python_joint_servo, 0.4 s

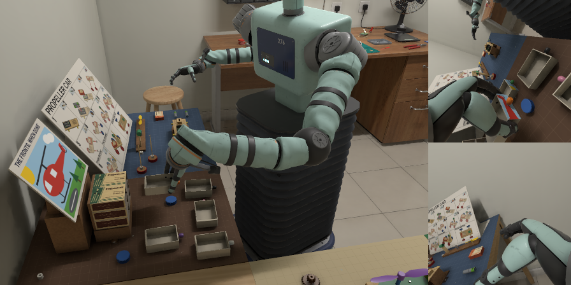R joints -45 24 37 121 133 -50 16, 244 -421 91, 55 78 -30, 80 -59 -5, 81, tips 13 -10 103, 18 89 104, 3 90 105. L joints 55 39 -26 72 120 -100 -62, 578 179 79, 31 -13 -94, 36 93 -1, 47, tips 13 -9 105, 18 -68 105, 4 -69 105. Torso joints 226. Base. Camera 843 856 637, -43 -74 -52, -86 51 -1
right.servo_j([-0.783, 0.419, 0.641, 2.118, 2.324, -0.881, 0.282])
right.gripper.move(0.081)
right.move_thumb(0.013, -0.010, 0.103)
right.move_index(0.018, 0.089, 0.104)
right.move_middle(0.003, 0.090, 0.105)
left.servo_j([0.954, 0.689, -0.446, 1.256, 2.092, -1.743, -1.083])
left.gripper.move(0.047)
left.move_thumb(0.013, -0.009, 0.105)
left.move_index(0.018, -0.068, 0.105)
left.move_middle(0.004, -0.069, 0.105)
torso.move(0.226)
base.move(0.000, 0.000, 0.000)

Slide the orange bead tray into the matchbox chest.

right.servo_j([-0.784, 0.418, 0.641, 2.119, 2.326, -0.883, 0.281])
left.servo_j([1.016, 0.656, -0.449, 1.128, 2.082, -1.758, -1.137])
left.gripper.move(0.032)
left.move_thumb(0.014, -0.026, 0.102)
left.move_index(0.018, -0.057, 0.104)
left.move_middle(0.004, -0.063, 0.104)
